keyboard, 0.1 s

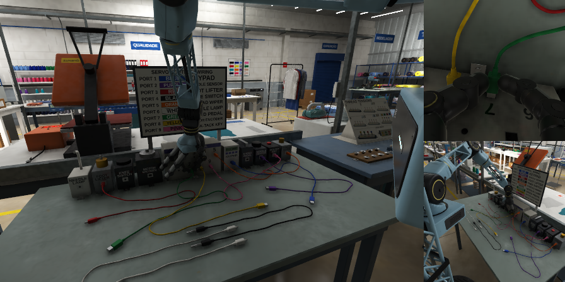R -98 389 838, -6 99 16, -89 2 -46, 9, tips 0 -18 175, 30 122 160, 0 14 177, -30 125 156. Camera 451, 0 30 95, 100 1 0

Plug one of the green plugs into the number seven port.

> a1 w3 q1 x9
